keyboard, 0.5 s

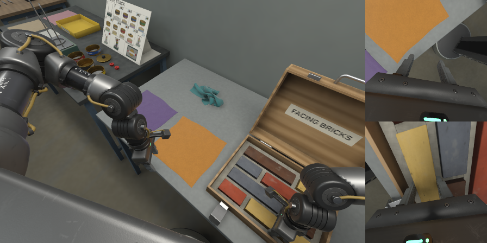R 316 676 88, 0 100 -1, 67 0 74, 50. L -109 588 284, 19 98 -2, -5 -2 -100, 60. Base. Head 17 52. Camera 707, 0 78 62, 100 0 0

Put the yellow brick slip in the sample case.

R> f5 x10
